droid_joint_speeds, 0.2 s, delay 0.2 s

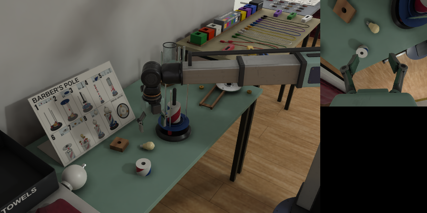R joints 56 86 166 166 0 -86 64, 488 -658 164, -1 0 -100, -87 50 0, 78. Torso joints 695. Base. Camera 1225 -81 893, -67 -49 -56, -59 80 0

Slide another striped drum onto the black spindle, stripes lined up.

[-0.13, -0.13, 0.037, 0.036, -0.01, 0.12, -0.22, 0.19, 0.000, 0.000, 0.000, 0.00]
